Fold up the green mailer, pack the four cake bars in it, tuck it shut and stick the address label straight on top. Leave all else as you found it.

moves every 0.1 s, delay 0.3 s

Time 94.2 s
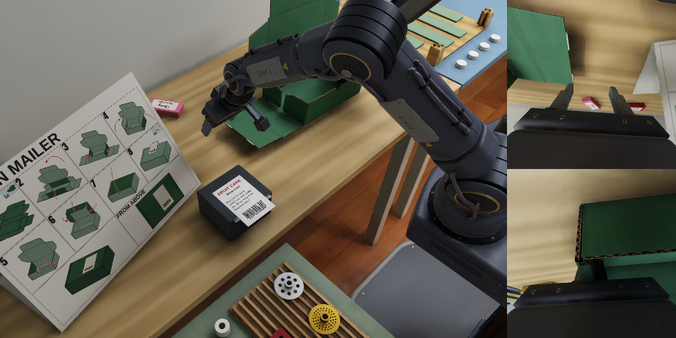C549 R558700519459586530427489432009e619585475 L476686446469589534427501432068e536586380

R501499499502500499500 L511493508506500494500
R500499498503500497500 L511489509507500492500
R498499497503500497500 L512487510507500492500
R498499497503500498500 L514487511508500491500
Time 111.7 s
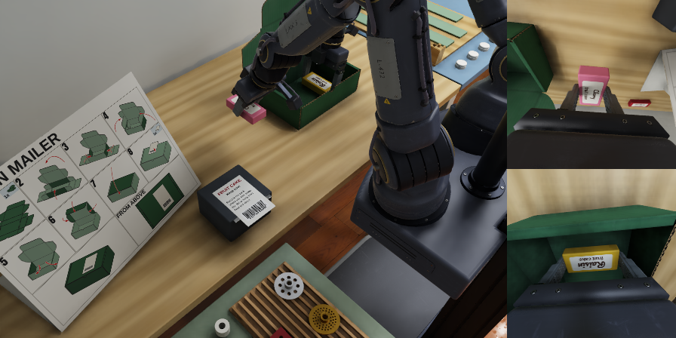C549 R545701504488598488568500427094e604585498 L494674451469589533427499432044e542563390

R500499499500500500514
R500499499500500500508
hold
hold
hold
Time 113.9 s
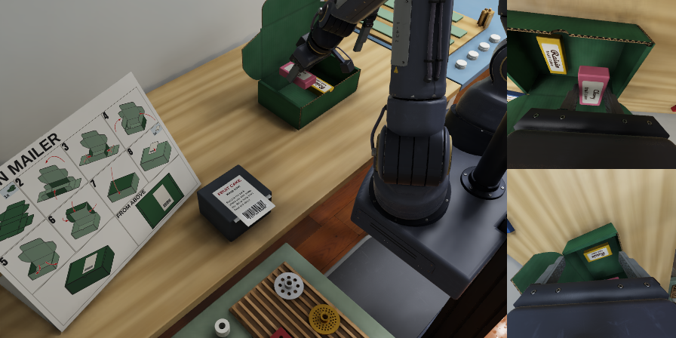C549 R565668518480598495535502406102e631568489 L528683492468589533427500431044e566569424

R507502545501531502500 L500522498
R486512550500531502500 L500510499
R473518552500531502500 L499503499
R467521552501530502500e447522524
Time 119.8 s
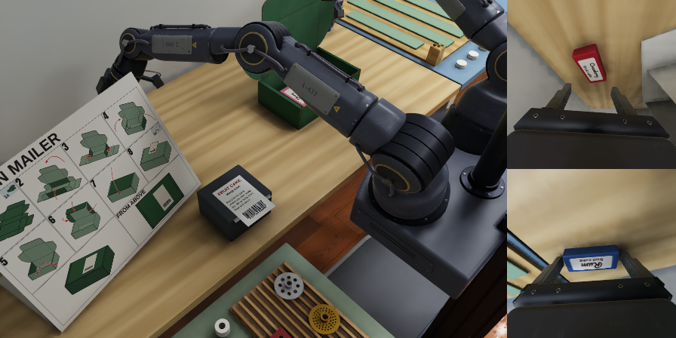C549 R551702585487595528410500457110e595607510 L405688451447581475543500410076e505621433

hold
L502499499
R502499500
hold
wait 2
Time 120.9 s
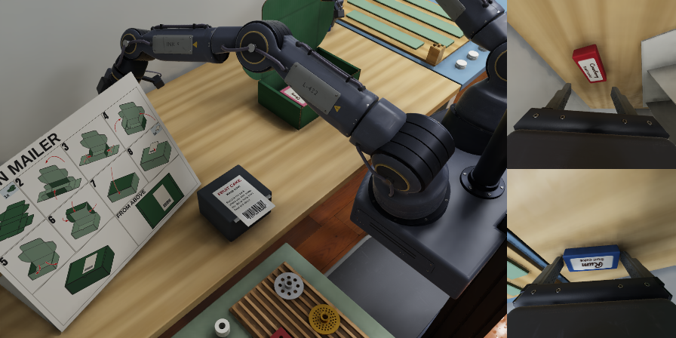C549 R551702585487595528410500457110e595607510 L405688451447581475543500410076e506621433

R501499500500500500490
R501499499500500500490
R501499499500500500490
hold
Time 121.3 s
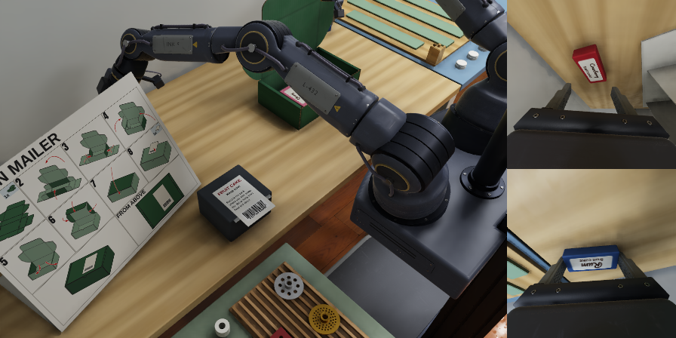C549 R551702585487595528410500457094e595607510 L405688451447581475543500410076e506621434

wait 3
R505474495501498500500 L501500499500500500513
R511450488501494500500 L501502499
R523446475500485500500 L501503498
R536460462499476500500 L501503499
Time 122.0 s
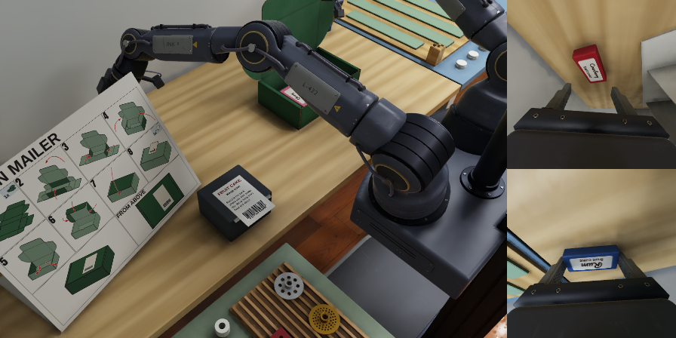C549 R551702585487595527410500457094e595607510 L405688451447581475543500410076e506621434

R541470456499473500500 L501503500
R542471455499472500500 L501503499
R542471454499472500500 L500503499
R543471454500472500500 L501505499
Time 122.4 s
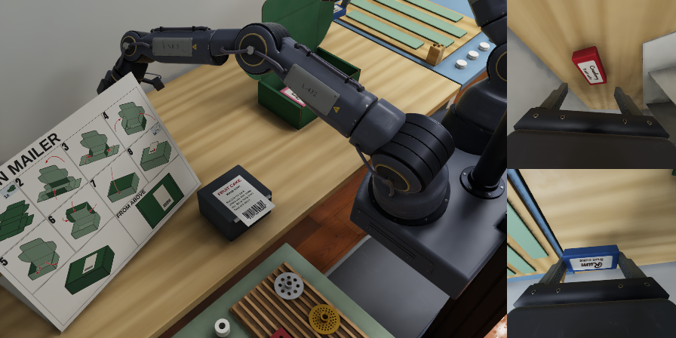C549 R562682573480595524424500435094e608587504 L405690451447581475543500410089e505622434

R543471453500471500500 L501511499
R538473453499471499500 L501518499
R519481453499470499500 L500521500
R497490452500468500500 L500520500
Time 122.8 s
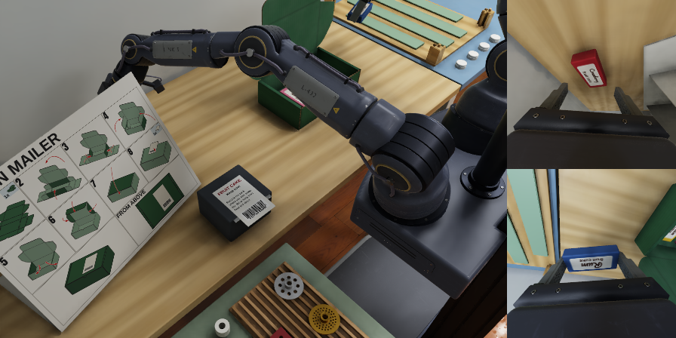C549 R580670554472595514456501410094e633571496 L405692451447581475543500410089e505624433

R473502454500468500500 L500512499
R455510457500470500500 L501504499
R447514459499471500500
R446514459500472500500e461510515
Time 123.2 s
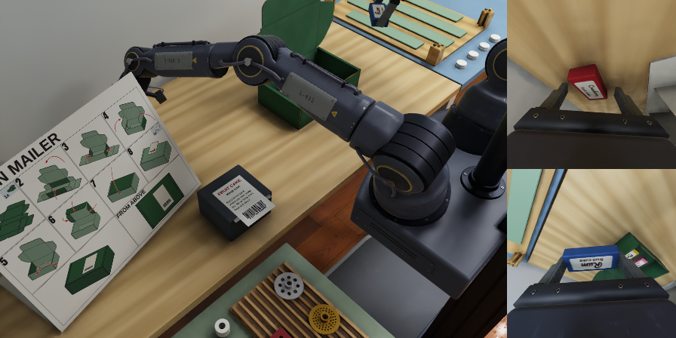C549 R585664535469595501499501400094e649566486 L405701451447581475543500410089e504629434

R447514460500472500500
R449515461500473500500
R456523466500476501500
R465532473500481501500
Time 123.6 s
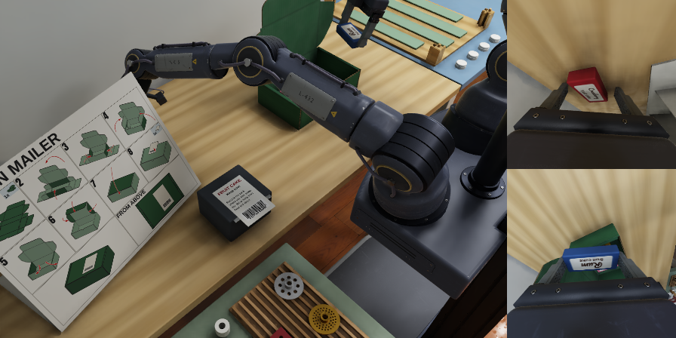C549 R563670517472595488540500408094e638569491 L404701451447581475543500410089e504630434

R481541485500489501500
R494545495
R501539499
R502525500
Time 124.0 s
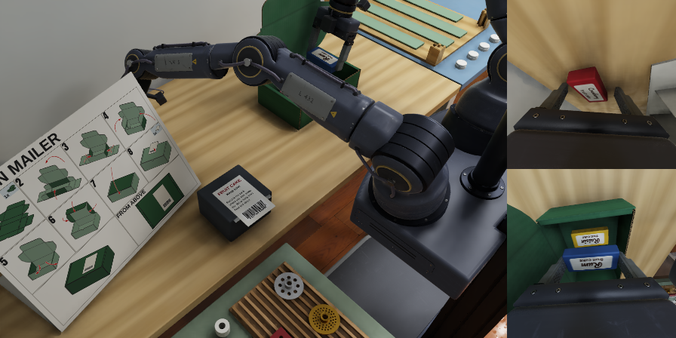C549 R546681504478595479568500426094e620576497 L404701451447581475543500410089e504629434

R502512500
R502503500500500500500
hold
hold
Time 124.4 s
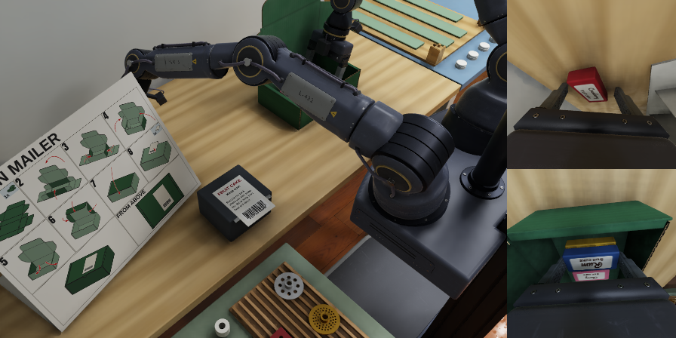C549 R545696503477595479568500427094e612583503 L404701451447581475543500410089e504629434

R501500500500500500514 L501499499500500500460
R501500500500500500508 L501498499500500500460
L501498500500500500460
L501499500
L501500499500500501460
L501499499500500501460
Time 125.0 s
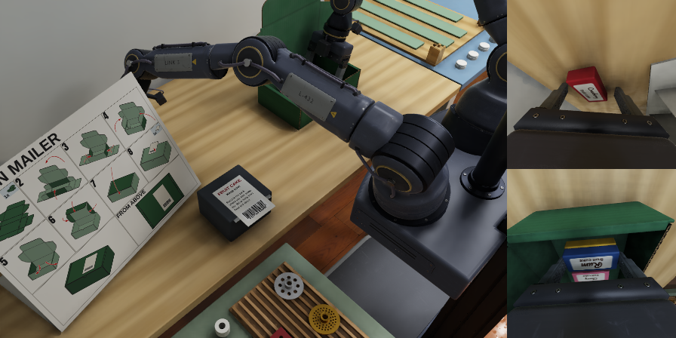C549 R545696504477595479568500427094e612584503 L404701450447581475543500410089e504630434

L502498500500500500460
L502499500500500500460
L501499499500500500490
L501499499500500500490
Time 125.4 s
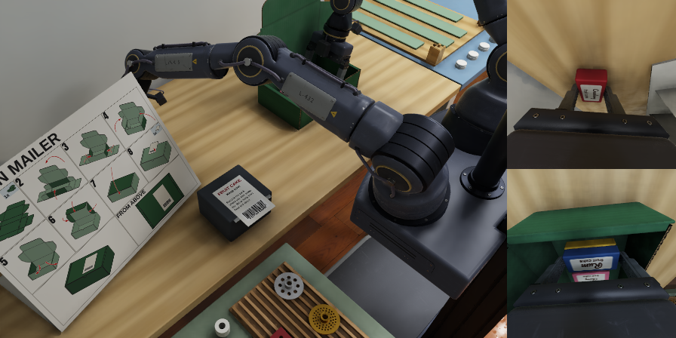C549 R545696504478595479568500427102e612584503 L404701451447581475543500410045e504629434

L501499499500500500490
hold
hold
hold
hold
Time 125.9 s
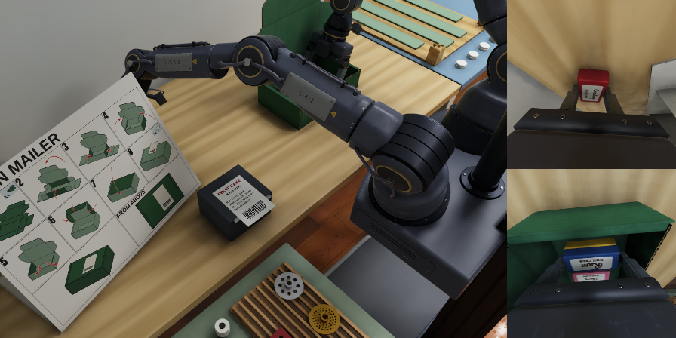C549 R545696504477595479568500427102e612584503 L404701451447581475543500410044e504630434

R501472500 L509474503
R503446498500501500500 L520453507
R513442490497508499500 L539453514500501500500
R523458482492515497500 L555473516500502499500
R529476480489521495500 L561484512499508499500
R532488483488524494500 L561488504499514498500
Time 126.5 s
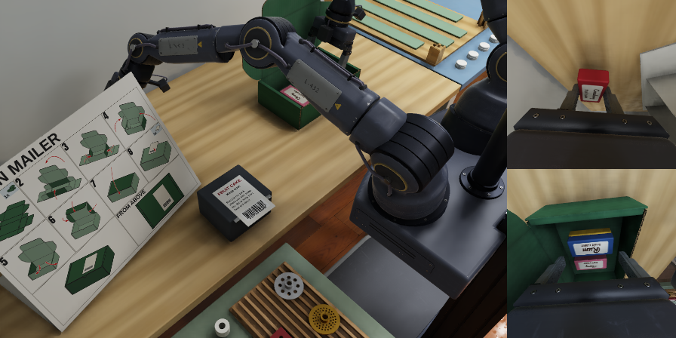C549 R546682503477595479567500426102e617579499 L409689453446581475543501409044e508620436

R530494498487526494500 L563491498499517498500
R525496519486528494500 L566491495500518497500
R520497537486529494500e505504508 L569491494499519497500
R517497547486529494500 L569491494499518497500
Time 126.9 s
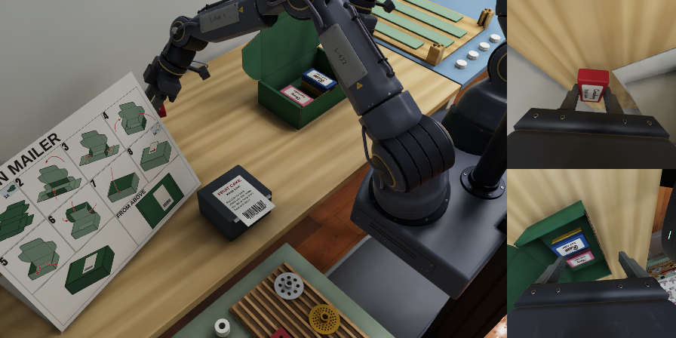C549 R558673496476593472540483410102e630570493 L435683457445582483529499404044e527598440

R516497550486528494500 L568491494499518497500
R516498552486529494500 L569491494499519497500
R515498551487528494500 L568491494499519497500
R515497552487528494500 L568491496499519497500
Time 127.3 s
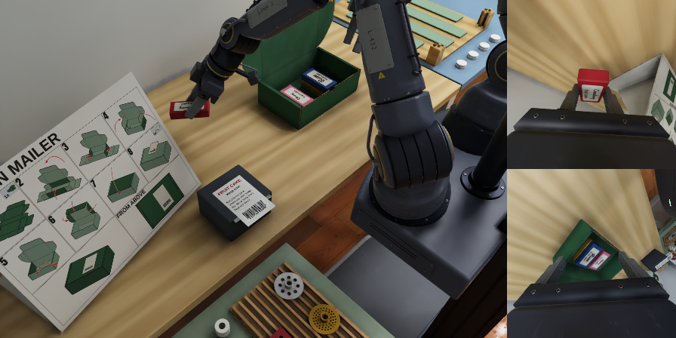C549 R566671512470589464498462408102e634571495 L463679456445583498502498400044e545579433

R515497553486529493500 L567491506499520497500
R514497551487528494500 L563492520499521497500
R509498533492519496500 L553494537499520497500
R504499512 L545496549499520497500
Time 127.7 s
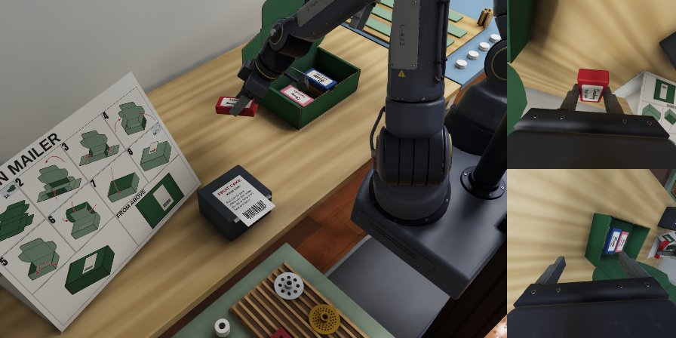C549 R572670535463584461458447427102e633577503 L492676454450586512473498404044e562567419

R500500500500501500500 L541496555499519497500
R499499498 L541497556500519497500
L536507549500517498500
L530522540500515498500
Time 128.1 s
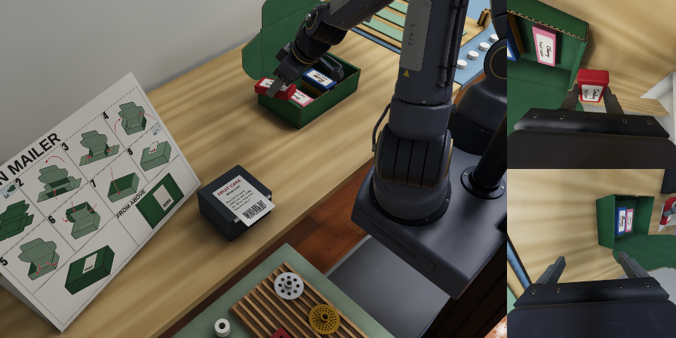C549 R575670547458582461440443444102e631583509 L514674472459588525446498416044e568564413

L518537525500509498500
L506545510
L501540500
L499529498501500500500
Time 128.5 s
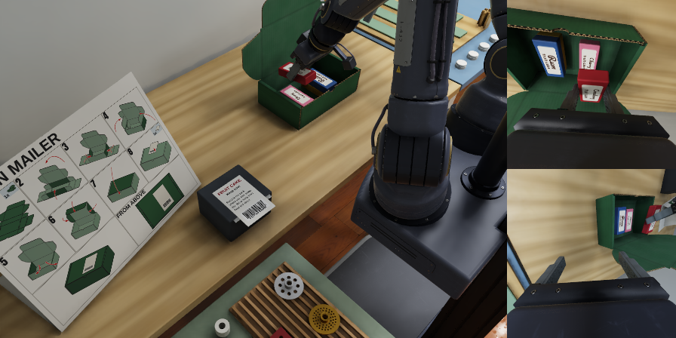C549 R575670547458582461440443444102e632583509 L528680491468589532428499431044e567568422

L499516498
hold
hold
hold
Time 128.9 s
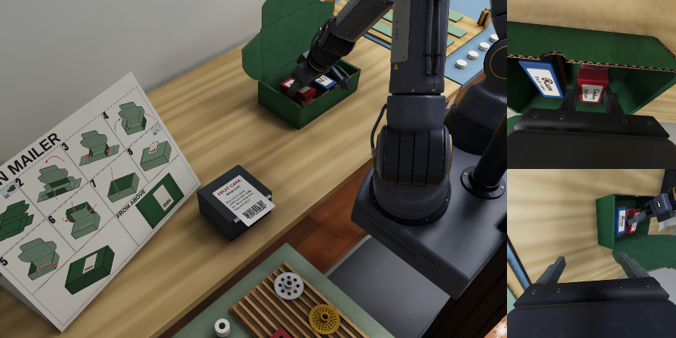C549 R575670547458582461440443444102e632582509 L529694493468588534427500432044e569576435

hold
R500499499
hold
R499499499
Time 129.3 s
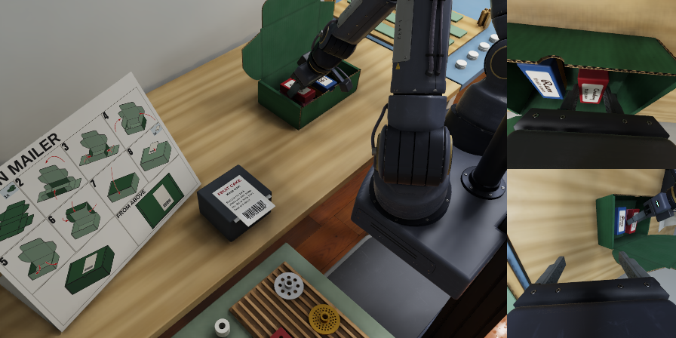C549 R575670547458582461440443444102e631583509 L529694493468588535427500432044e571577436

hold
hold
hold
L500499499500500500500
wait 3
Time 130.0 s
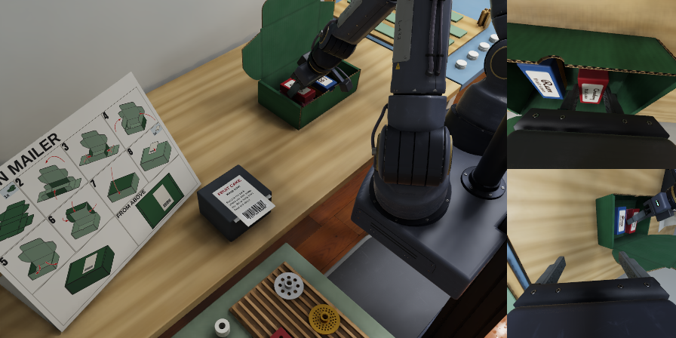C549 R575670547458582461440443444102e631583509 L529694493468588535427500432044e571577436

hold
L500500499500500500518
hold
hold
hold
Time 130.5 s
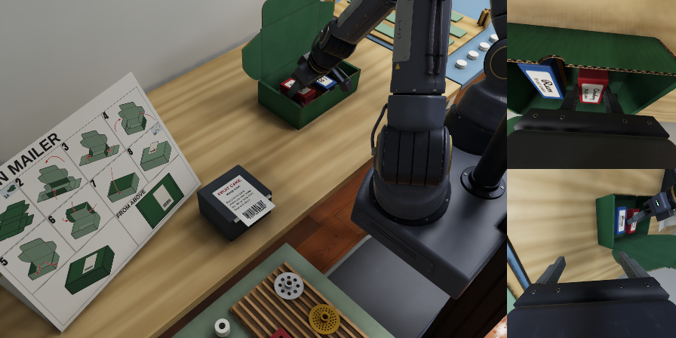C549 R575670547458582461440443444102e631583509 L529694493468588535427500432044e571577436

L500499498
hold
hold
hold
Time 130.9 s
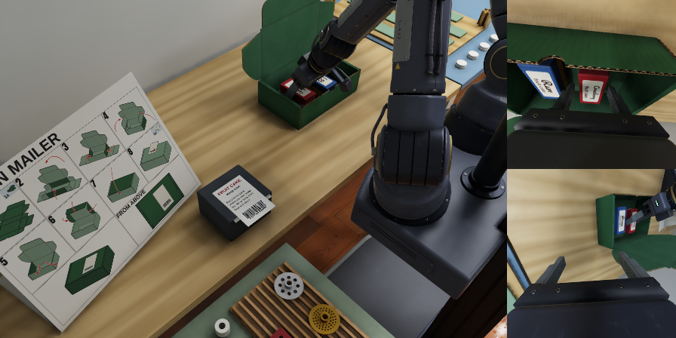C549 R575670547458582461440443444102e631583509 L529694493468588535427500432062e571577436

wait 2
L500486498499500499500
L499462497498500498500
L497450493499504499500
L495456486499512500500
L494472479499521500500
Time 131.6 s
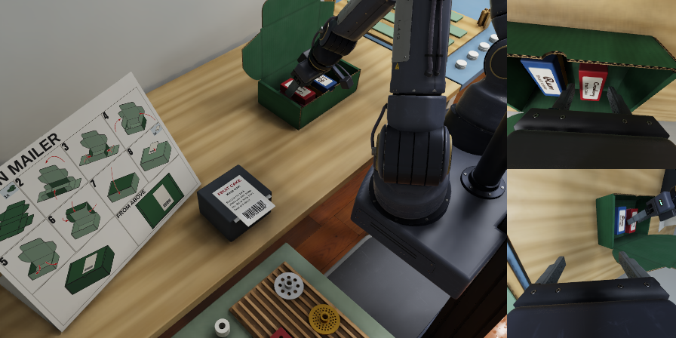C549 R575670547458582461440443444102e631583509 L529690492468589534427500432062e570576434

L493484476499528500500
L493493474499530500500
L493496473499531500500
L492497472499531500500
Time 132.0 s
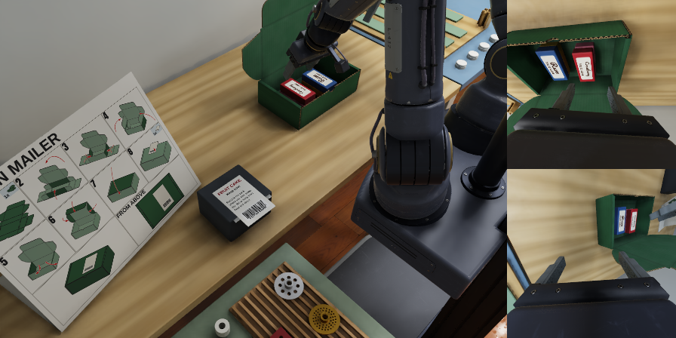C549 R575670547458582461440443444102e631583509 L527674486477589538414499449062e558565414

L491497473499531500500
L488498475499531500500
L485499479499532500500
L481500483498532500500
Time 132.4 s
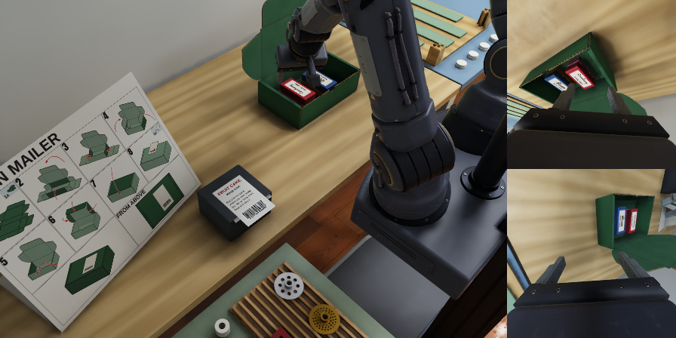C549 R575670547458582461440443444102e631583509 L524673475495590543400499492062e537566396

L477501487498532500500
L474502491499533500500
L472502493499532500500
L476502494499527500500
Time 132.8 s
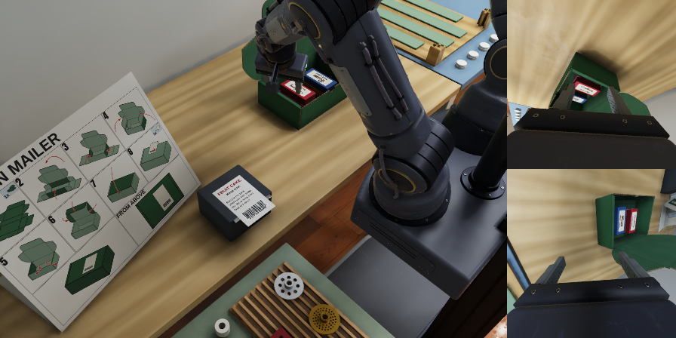C549 R575670547458582461440443444102e631583509 L517672467515591539407499538062e525571384

L487501496500515500500
L497500498
hold
hold
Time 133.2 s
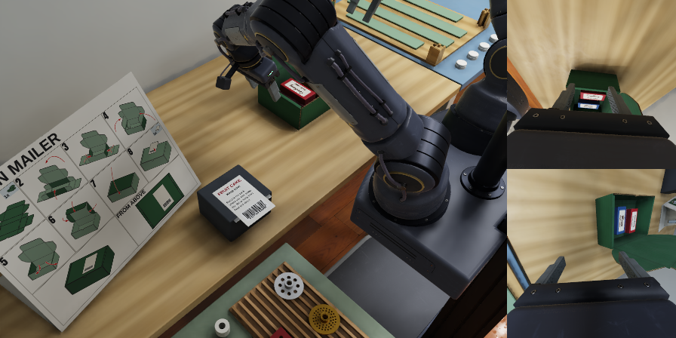C549 R575670547458582461440443444102e631583509 L506673464530591528431500572062e513580384

hold
hold
L500500500
hold
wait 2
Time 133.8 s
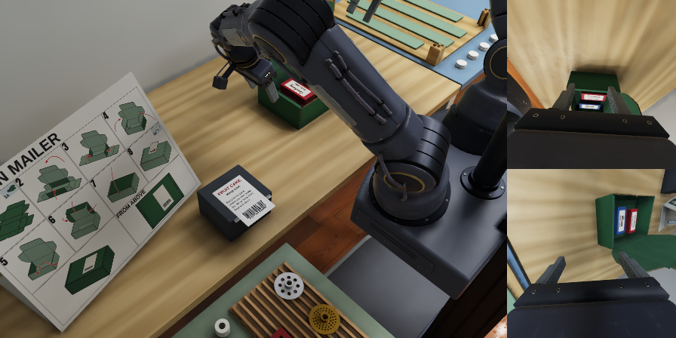C549 R575670547458582461440443444102e631583509 L506673464530591528431500573062e513580384

R492499508500500500460 L511505508500500500540
R484499517500500500460 L520512517
R480500522500500500460 L522515519
R480500521 L517513514
R477499514500500501460 L513512509
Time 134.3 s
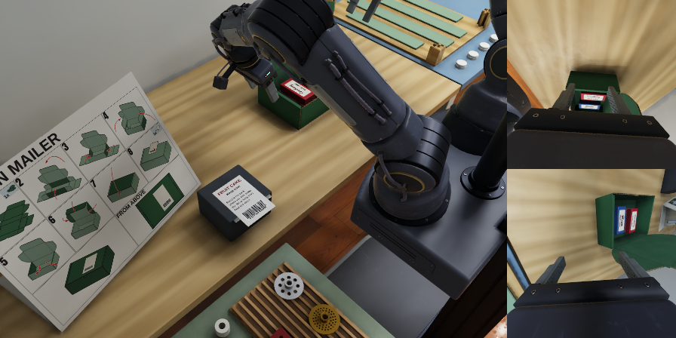C549 R574670548458582461440443444102e631584510 L507674466529591528431500573062e512581385

R475499506500501501460 L510513508
R476499494500501500460 L507512506
R478499484500500500460 L505510503
R480499478501500500460 L503509500
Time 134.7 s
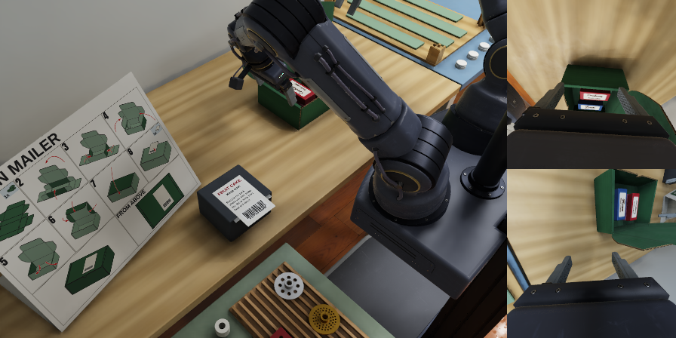C549 R564670556458582460440443444069e624592515 L515680473530591528431500573102e510583392

R481498477501500500469 L502509500
R481499477 L501510500
R483500478499500501500 L501513500
R497500481497500503500 L501515500
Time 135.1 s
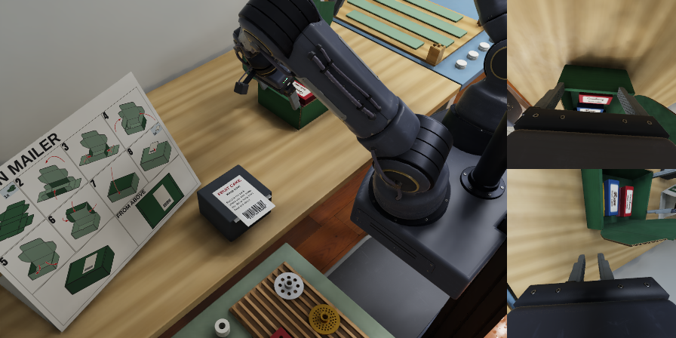C549 R555670551458582461440443444016e619591514 L517685475530591528431500573102e509585395

R513499483496500505500 L501516499
R521499480495500506500
R519499474495501506500 L501517499
R514499468498504508500
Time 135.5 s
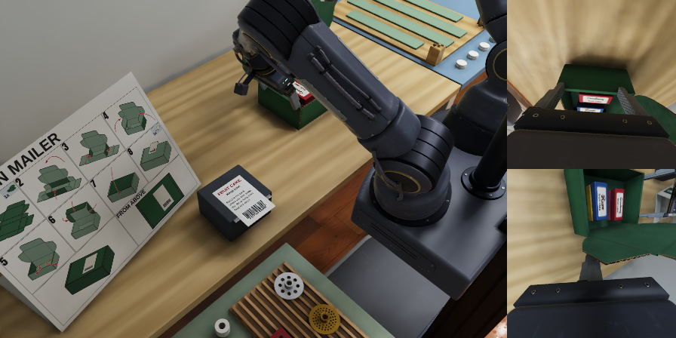C549 R549670542457581460441441445000e618588511 L517685475531591529431500573102e508586396

R508499468501507511500
R501498474502508511500
R498498481503509510500
R496498486503508508500
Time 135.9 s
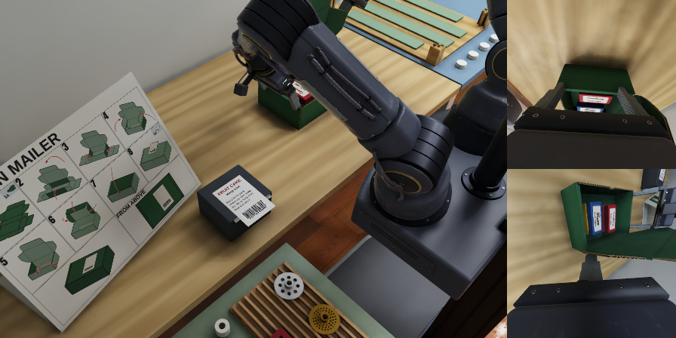C549 R557670532448574457446433450000e629582508 L517685475531590529432500573102e508586395

R495499486504508508500
R492499489506509506500
R489500492508509504500e505493491
R487499493509508503500
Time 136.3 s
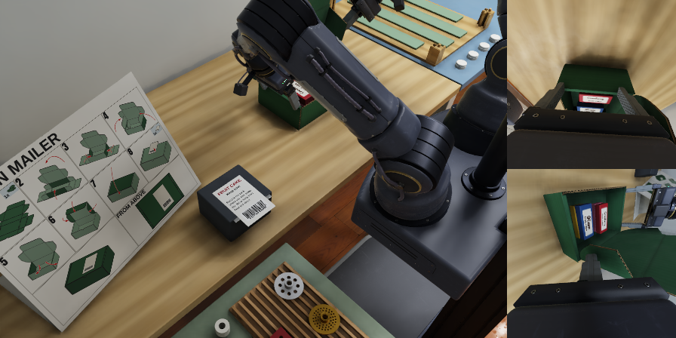C549 R557670523433567468450427454000e638577504 L517685475531590529432500573102e508586395

R486500494509508502500
R481500497510507500500
R476500499511506497500
R473500502513505495500
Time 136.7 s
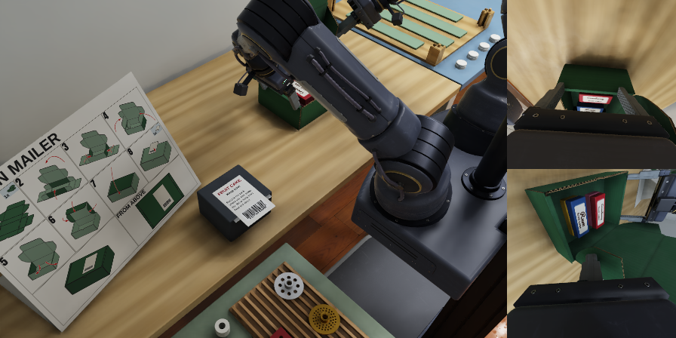C549 R553670519425564485449429452000e641574501 L517685475531590529432500573102e508586395

R475499504513504494500
R479499507512503494500
R482499507511502495500
R489499505507502497500 L501517499
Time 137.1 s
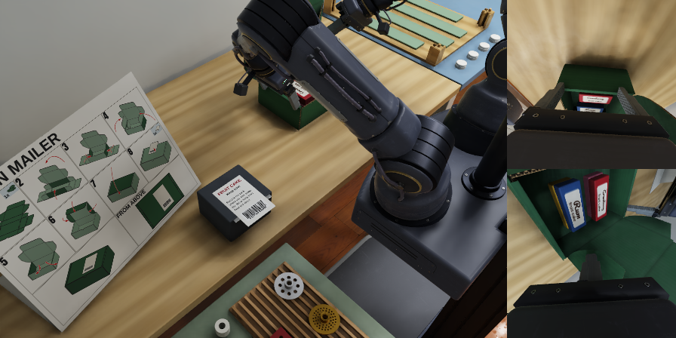C549 R544670519426568503442439446000e638574500 L517685475531590529432500573102e508586395

hold
hold
hold
R505500495503499496540 L498510497498499502460
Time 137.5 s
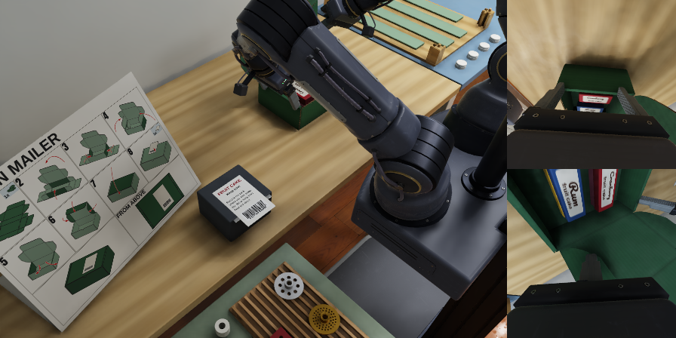C549 R538670521432571515436452440000e630572495 L517685475531590529432500573102e508586395

R511500488506499491540 L494503494498498502460
R513499483507499489540 L491495492498497501460
R514498483507500488540e476485446 L490487491498497500500
R518498483508497488540 L491481492498495498500
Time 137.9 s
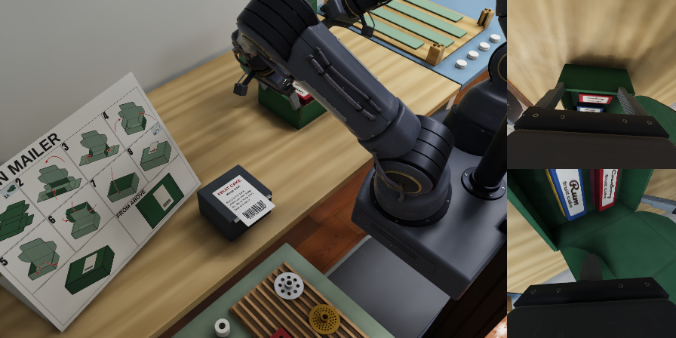C549 R539670521433573517435454440000e628571492 L517685475531591529432500573102e508586395

R526500480510491487540 L487485492496487494460
R532503480510483487540 L482488492493480491460
R534506483507475490540 L480489492492477489460
R533509490504471493540 L481490493492478489460
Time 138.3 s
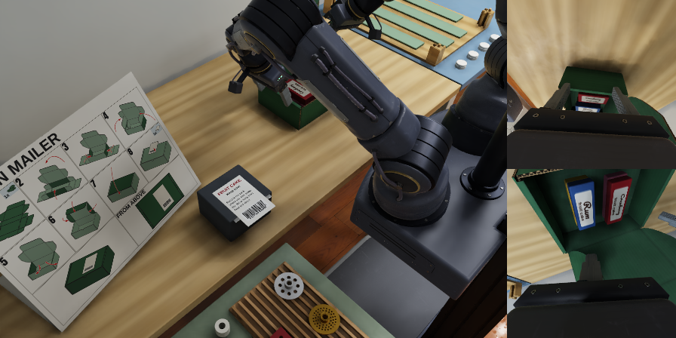C549 R545669514445580523430472434000e620564471 L513681472530591528428503569074e510584392

R530509498503470495540 L480491493492477490470
R524508503503469496540 L480491492492477490500
R519507508503469497531e513507526 L480490493492477489500
R515506512503469497500 L480491496492477489500
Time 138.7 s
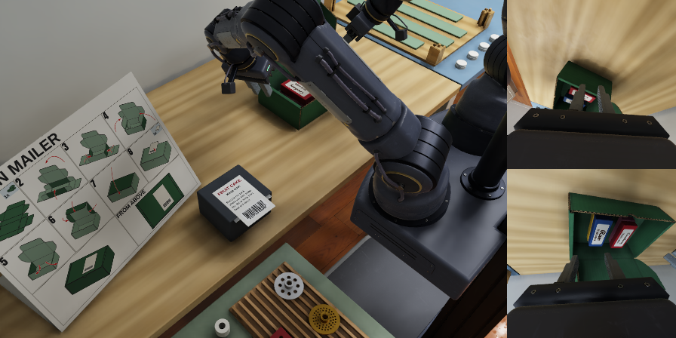C549 R558672508451585516453489412057e629562471 L504676468535589528412521543016e510583390

R512506515503469497500 L481493501492478490500
R510507516503469497500 L482495508493478490500
R506509514503468498500 L482496516492477489500
R499511510503469498500 L483497521492477489500
